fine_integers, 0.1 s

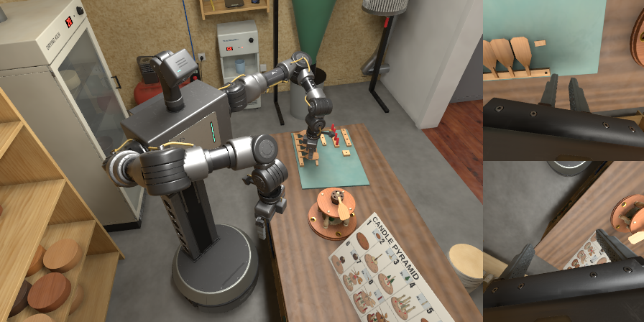R 520 -44 421, 0 0 -100, -26 97 0, 110. L 304 525 144, 0 -1 -100, 46 -89 0, 21. Base. Camera 867 -446 1219, -53 47 -71, 72 69 -8
52009,-4444,42132,4058,-31142,-12,11000,30382,52456,14410,30481,7344,-82,2087,0,0,0

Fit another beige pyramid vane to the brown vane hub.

52010,-4437,42134,4058,-31145,-3,11000,25726,55846,12285,29601,10510,16,2087,-1,6,2
